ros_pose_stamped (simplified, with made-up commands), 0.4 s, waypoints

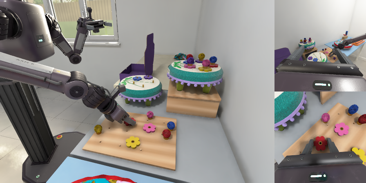R 573 -351 27, 58 29 -76, 45 -90 -1, 49. L 445 91 402, 56 -83 -7, -83 -55 -12, 110. Base. Camera 564 -860 414, 8 89 -44, 99 -10 -2
right_pose: {position: {x: 0.5726, y: -0.3511, z: 0.0267}, orientation: {x: -0.913, y: -0.214, z: -0.338, w: 0.082}}
right_gripper: {position: 0.0489}
left_pose: {position: {x: 0.4450, y: 0.0910, z: 0.4021}, orientation: {x: 0.625, y: -0.381, z: 0.619, w: 0.283}}
left_gripper: {position: 0.1100}
base: {forward: 0.0000, left: 0.0000, turn_left: 0.000}

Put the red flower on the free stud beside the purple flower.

right_pose: {position: {x: 0.5726, y: -0.3518, z: 0.0345}, orientation: {x: -0.913, y: -0.214, z: -0.337, w: 0.082}}
right_gripper: {position: 0.0450}
left_pose: {position: {x: 0.4454, y: 0.0911, z: 0.4020}, orientation: {x: 0.625, y: -0.381, z: 0.619, w: 0.283}}
base: {forward: 0.0001, left: 0.0000, turn_left: 0.000}
